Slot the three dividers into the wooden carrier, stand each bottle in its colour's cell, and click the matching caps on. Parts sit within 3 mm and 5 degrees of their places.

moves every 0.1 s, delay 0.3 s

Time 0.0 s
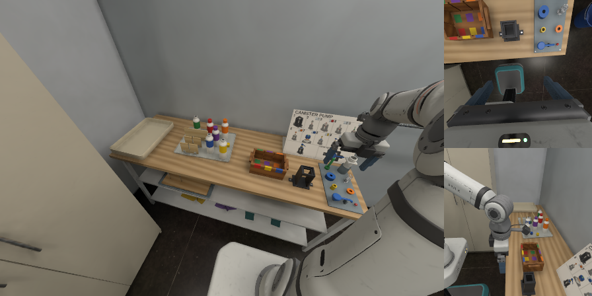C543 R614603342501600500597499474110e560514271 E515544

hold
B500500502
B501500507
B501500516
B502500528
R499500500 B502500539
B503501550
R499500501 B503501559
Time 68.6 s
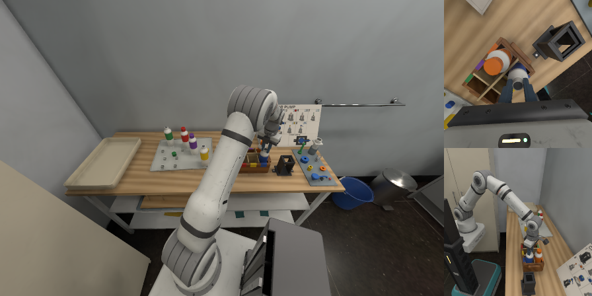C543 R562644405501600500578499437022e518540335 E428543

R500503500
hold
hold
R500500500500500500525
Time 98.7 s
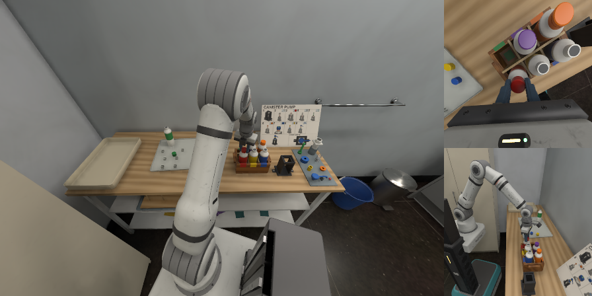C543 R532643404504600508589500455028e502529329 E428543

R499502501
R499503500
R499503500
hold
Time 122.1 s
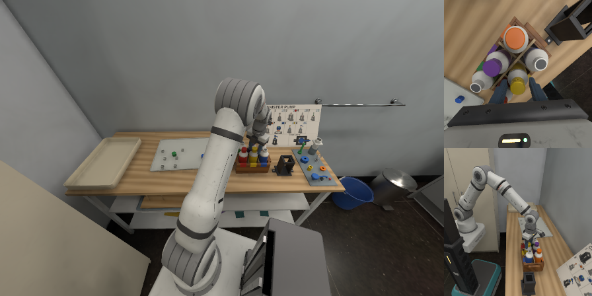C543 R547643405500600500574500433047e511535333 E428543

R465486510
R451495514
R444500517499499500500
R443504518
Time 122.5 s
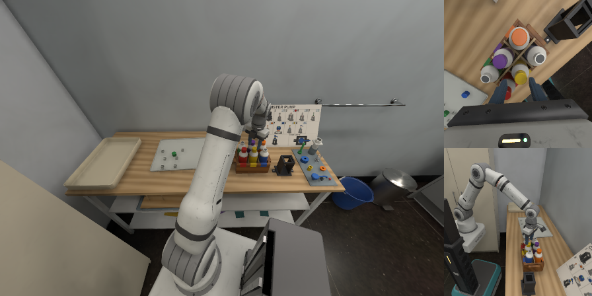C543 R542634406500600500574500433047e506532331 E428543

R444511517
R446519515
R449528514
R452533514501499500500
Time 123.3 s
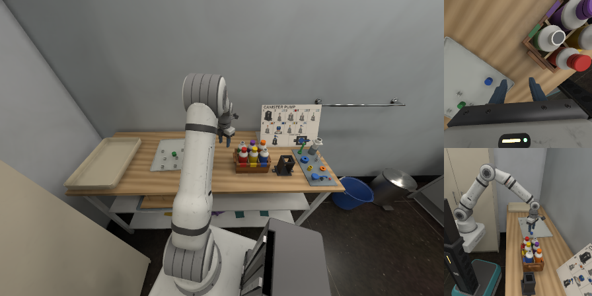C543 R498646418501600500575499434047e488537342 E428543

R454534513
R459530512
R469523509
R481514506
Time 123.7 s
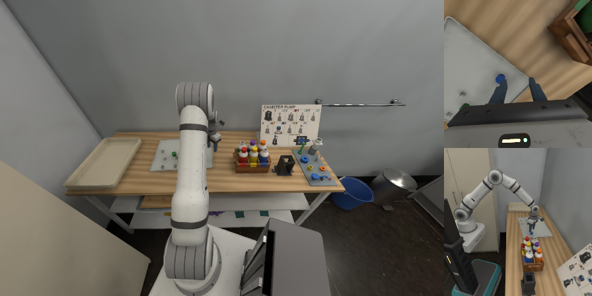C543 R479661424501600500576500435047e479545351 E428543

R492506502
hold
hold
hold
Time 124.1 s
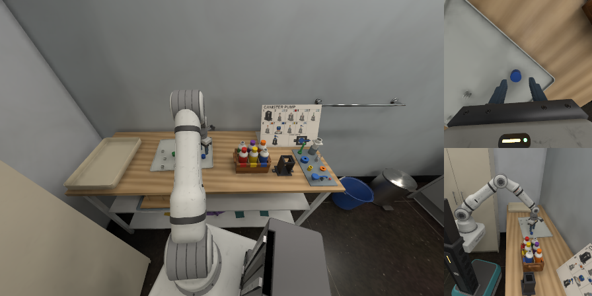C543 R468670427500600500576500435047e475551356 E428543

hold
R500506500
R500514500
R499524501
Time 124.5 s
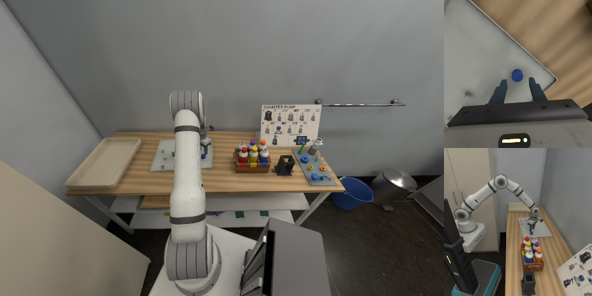C543 R468670427500600500576500435047e475551355 E428543

R499528501
R499524500
R500516499
hold
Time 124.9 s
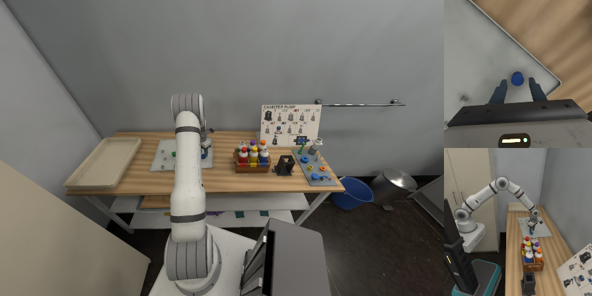C543 R468678427500600500576500435047e474555359 E428543

R500502500
hold
R500500500
R500500500500500499460
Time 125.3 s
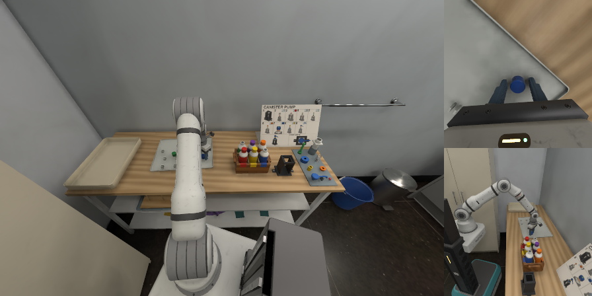C543 R467682427500600500576500435047e474558360 E428543

R501500500500500499460
R500500500500500500460
R500500500500500500465
hold
hold
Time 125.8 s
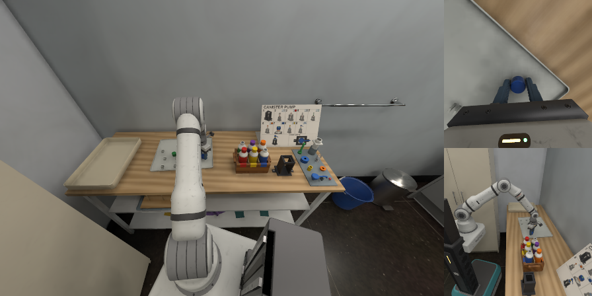C543 R468682427501600500576500435030e474558360 E428543

R500499500
R501493500
R503485499
R512473497
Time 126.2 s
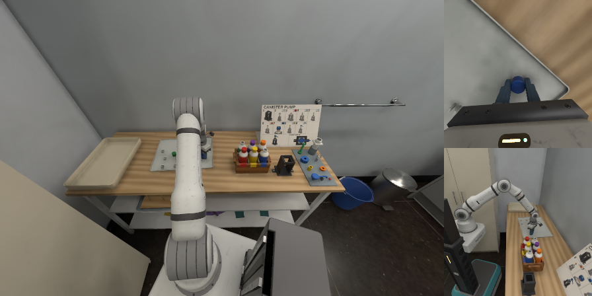C543 R467682427501600500576499435029e474558360 E428543

R523463494
R535460492
R543462490
R548465490
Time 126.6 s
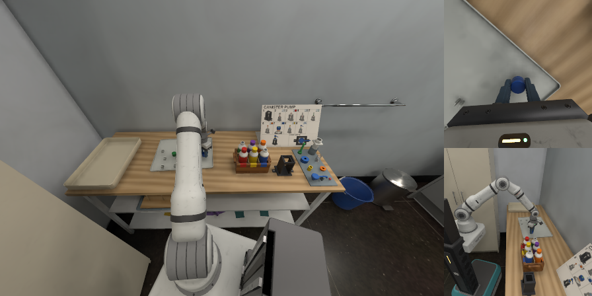C543 R472672426501600501576500435029e477551356 E428543

R549465489
R548465489499500500500
R548464489
R548464490
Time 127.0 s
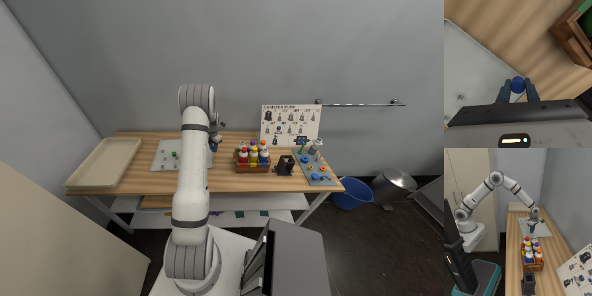C543 R491657422501600501576500435029e486542348 E428543

R548465489
R549466489500500500500
R550469489
R553476489
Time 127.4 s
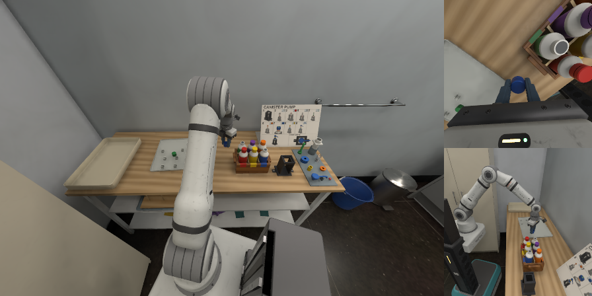C543 R511643418501600500576499435029e494535340 E428543

R556485488
R558493488
R559498487
R558500487
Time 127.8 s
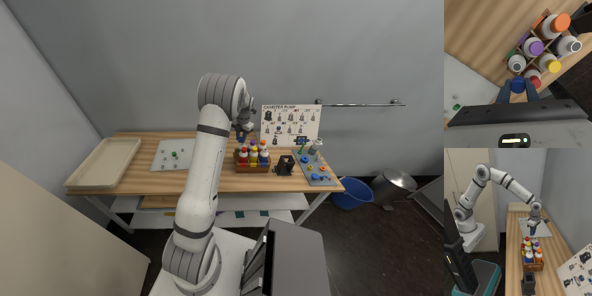C543 R532632414500600500576500435029e503533335 E428543

R555500488
R543500490
R529500494
R513500497
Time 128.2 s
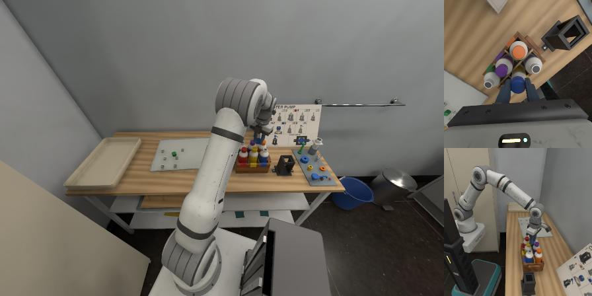C543 R558632408500600500576500435029e514537334 E428543

hold
R500500500
hold
hold
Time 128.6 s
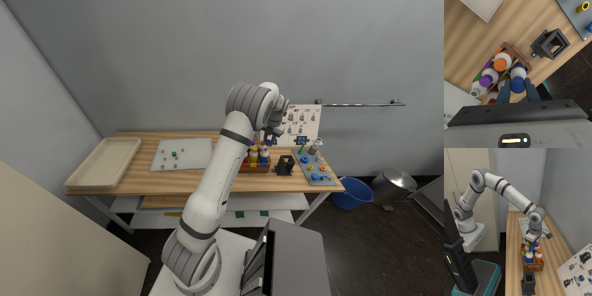C543 R564632407501600499576499435029e518538334 E428543

R498506498
R496513495
R495518494
R496518495
R498516497
R499515499
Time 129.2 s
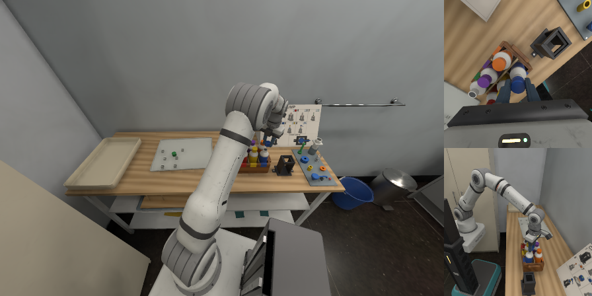C543 R563635406501600499576499435029e518538334 E428543

R500515499
R500515500
R500514500
R499515500
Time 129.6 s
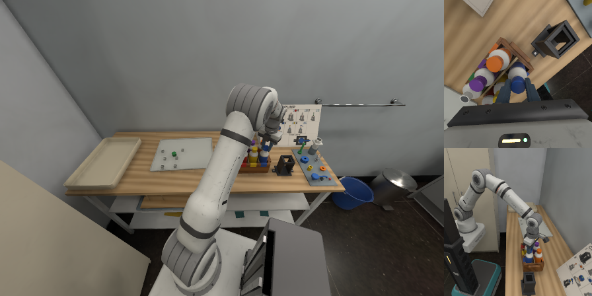C543 R562642405501600500576499435029e518540335 E428543

R500516500
R500515500
R500510500
R500504500
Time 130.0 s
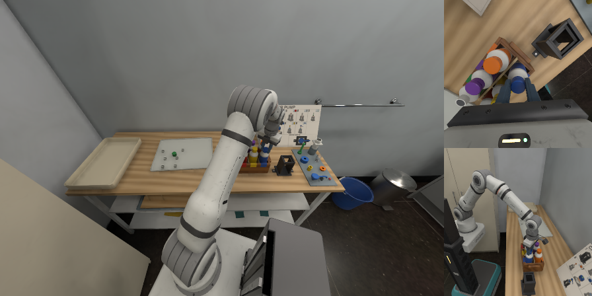C542 R563644406501600500576499435029e519540336 E428543

R500503500
hold
hold
hold
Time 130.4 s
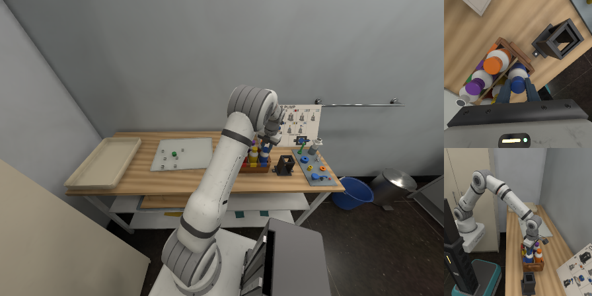C542 R562644405501600500576499435029e519540335 E428543

hold
R500500500500500500500
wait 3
R500501500500500500517
R500502500
hold
R499502500
hold
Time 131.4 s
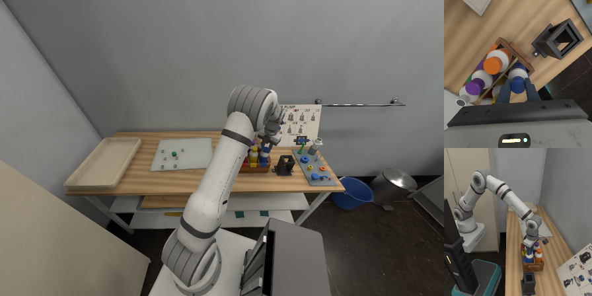C543 R562644405501600500576499435032e519540335 E428543

hold
hold
hold
R500496500
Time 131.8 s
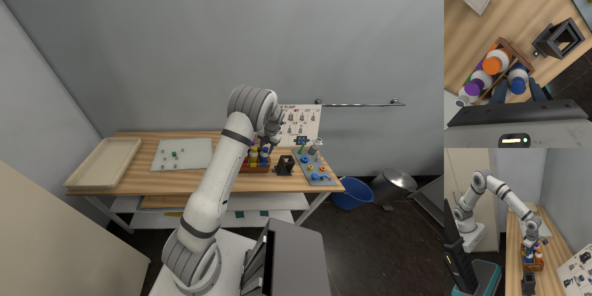C543 R562644405501600500576499435046e519540335 E428543

R500488500
R498481500
R491477501499499500500
R478479504
R461486508500498500500
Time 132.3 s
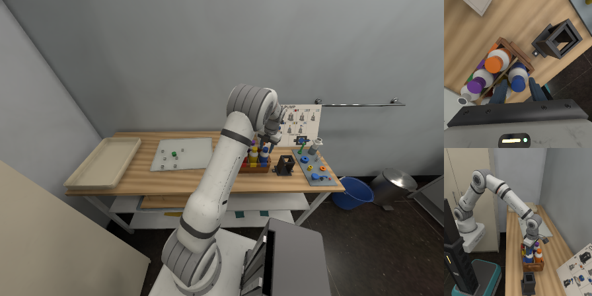C543 R562640405501600500576499435046e518539334 E428543

R448493510500496500500
R442497512500495500500
R441499512500494500500
R441502512500493501500
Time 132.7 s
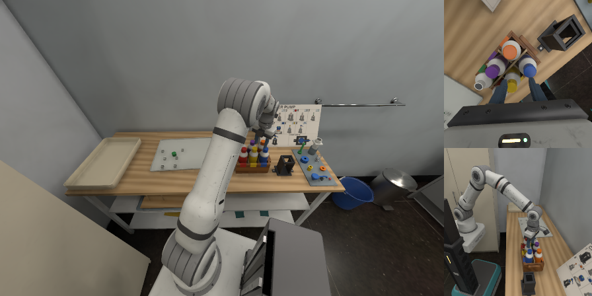C543 R548634407501600499578499438046e510534333 E428543

R441504511500492501500
R442508512500492501500
R442510512500493500500
R443513511500493500500
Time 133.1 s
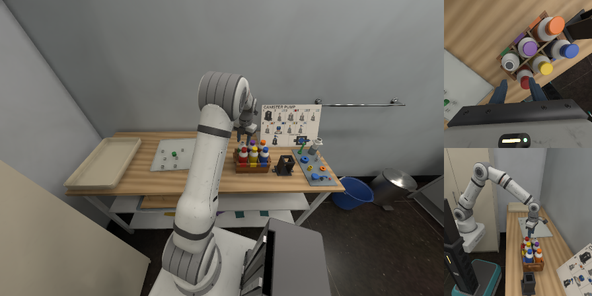C543 R524635412501600499584499445046e499532333 E428543

R443514511500493500500
R444516511500492501500
R443516512500492501500
R444517512501493501500
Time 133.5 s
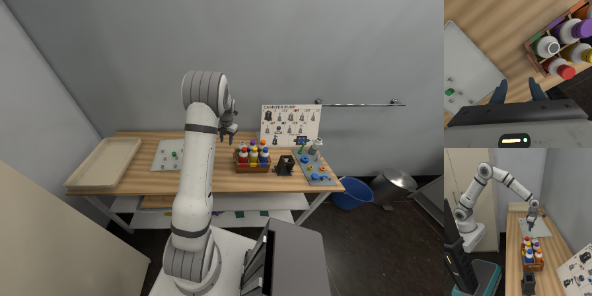C543 R500640416501600499589499454046e489533337 E428543

R444518512501493500500
R444518511500493500500
R444519511500492500500
R445520511500492501500
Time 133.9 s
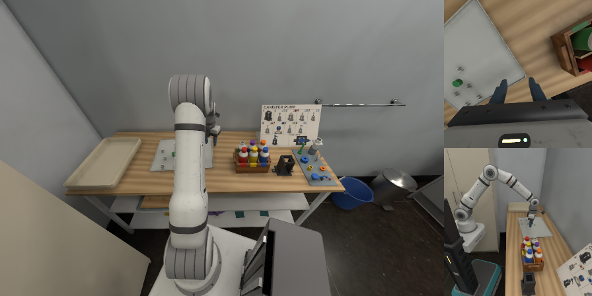C543 R477647421501600500593499464046e479537342 E428543

R445520511501492501500
R445520511501493501500
R444520511500493500500
R445521511500493500500
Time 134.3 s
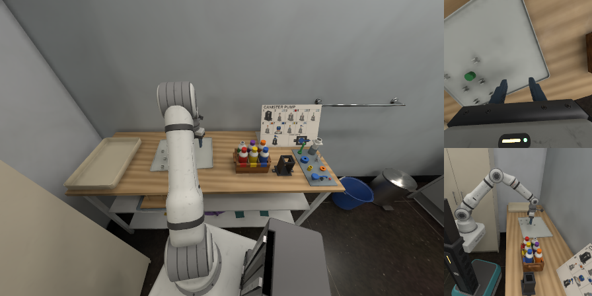C543 R454655425501600500597499475046e468544349 E428543

R446521512500493500500
R447521511500495501500
R452519510500497501500
R464515507501498501500
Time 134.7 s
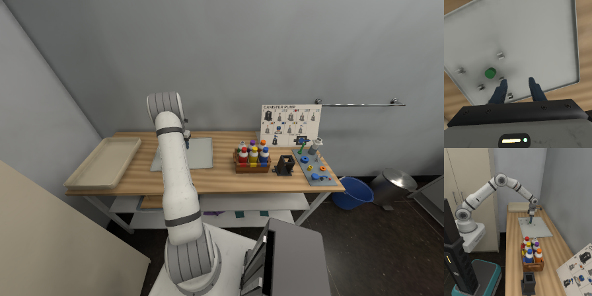C543 R431663429501600500599499484046e456554354 E428543

R478508504
R491503502
R497501501500500500500
R500500500
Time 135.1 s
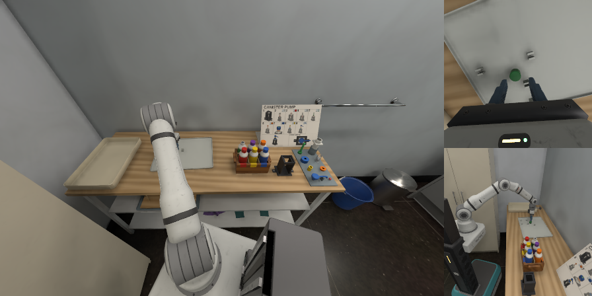C543 R416669432501600501599499488046e448563358 E428543

hold
R501499500
hold
hold
hold
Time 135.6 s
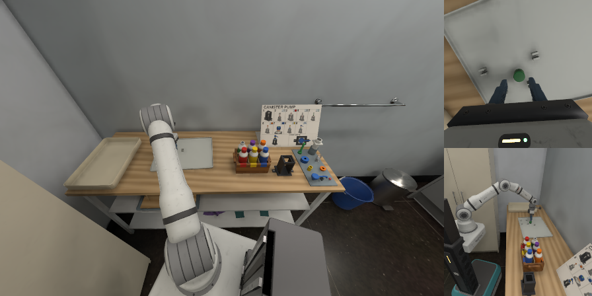C543 R415670432501600500599499488046e447564358 E428543

R501506500
R502513500
R502524500
R502529500
R501525500
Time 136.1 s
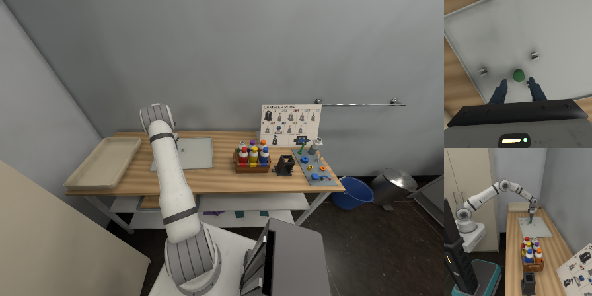C543 R416672432501600501599499488046e447565358 E428543

R500515500
R500506500
hold
hold
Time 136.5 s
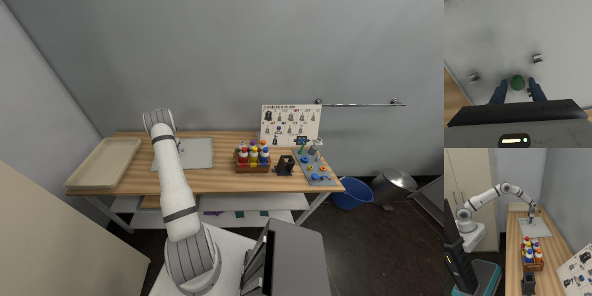C543 R416681432501600500599499488046e446570361 E428543

hold
R500500499500500500460
R500500500500500500460
R500500500500500500460
R500500500500500500462
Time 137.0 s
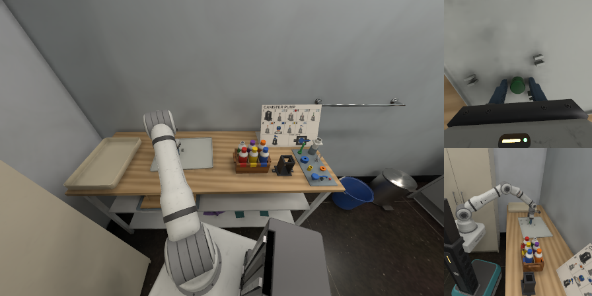C543 R416682432501600500599499488046e446570361 E428543

hold
hold
R500499500
R500494500
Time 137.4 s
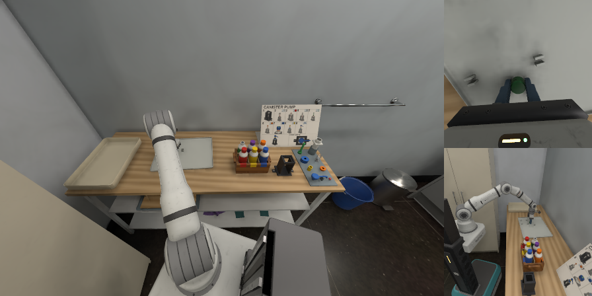C543 R416682432501600501599499488029e446570361 E428543

R502487500
R513476498
R527469497
R543469496
R552475495
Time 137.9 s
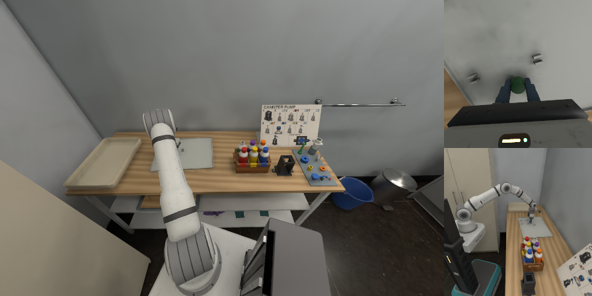C543 R419676432501600501599499488029e448567360 E428543

R556479494
R557479494
R557479494
R557479495
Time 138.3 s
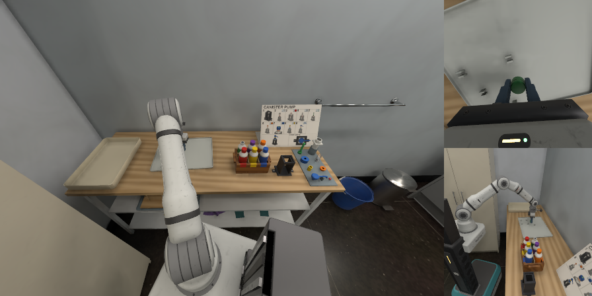C543 R440665430500600501599500488029e459555356 E428543

R557479495
R557479494
R557479494
R556479494
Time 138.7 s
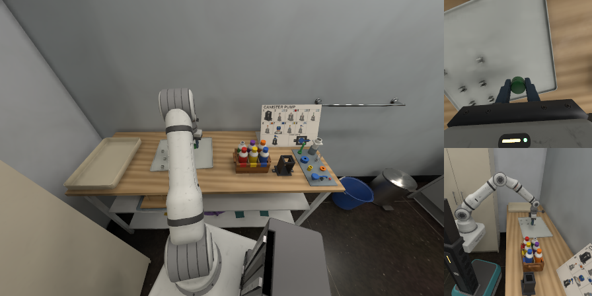C543 R461658428500600501599500488029e471546352 E428543

R556479495
R556480494
R557479495
R557479495
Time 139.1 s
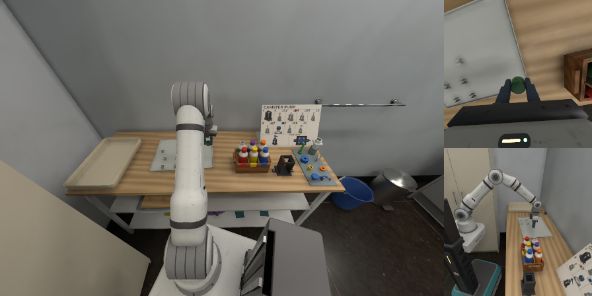C543 R484649426500600501599500488029e483541347 E428543

R557479495
R556479495
R555480494
R552481495
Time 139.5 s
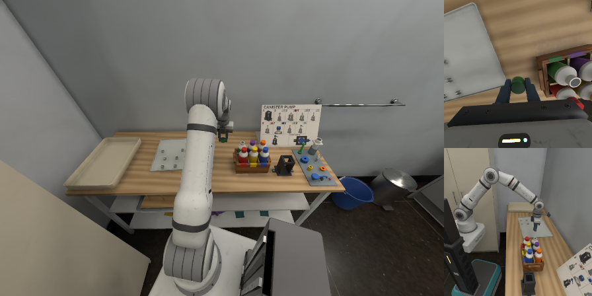C543 R507641425501600500599500488029e493538343 E428543

R541485496
R528490498
R513496499
hold
